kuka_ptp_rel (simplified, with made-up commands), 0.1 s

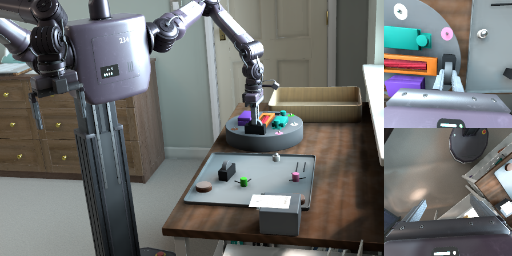R joints -10 134 22 118 -72 41 138, 399 -314 400, 0 0 -100, 0 100 0, 110. L joints 45 117 -85 114 -49 4 -59, 206 540 124, 0 0 -100, 52 -85 0, 17. Torso joints 758. Base. Camera 1628 -737 778, -78 53 -33, 58 81 -9

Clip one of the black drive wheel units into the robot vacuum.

L: PTP_REL {A1 -0.29, A2 -0.74, A3 -0.61, A4 -0.52, A5 0.82, A6 -0.35, A7 -0.02}
L: GRIP(0.1)
